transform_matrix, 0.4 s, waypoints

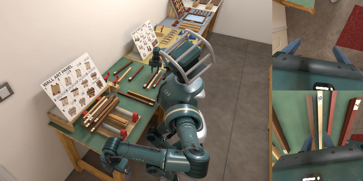R 151 -503 84, -1 0 -100, -97 24 1, 38. L 371 448 230, 0 0 -100, -90 43 0, 110. Base. Camera 269 799 1059, 3 -73 -68, -100 -4 1
right matrix: -0.244 -0.970 -0.008 0.151 -0.970 0.244 -0.001 -0.503 0.003 0.007 -1.000 0.084; gripper: 0.038
left matrix: -0.427 -0.904 0.000 0.371 -0.904 0.427 -0.005 0.448 0.005 -0.002 -1.000 0.230; gripper: 0.110
base: 0.000 0.000 0.000

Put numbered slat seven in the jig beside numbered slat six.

right matrix: -0.244 -0.970 -0.006 0.151 -0.970 0.244 -0.002 -0.502 0.003 0.005 -1.000 0.085
left matrix: -0.427 -0.904 0.001 0.370 -0.904 0.427 -0.006 0.448 0.005 -0.003 -1.000 0.230
base: -0.023 0.041 -0.169
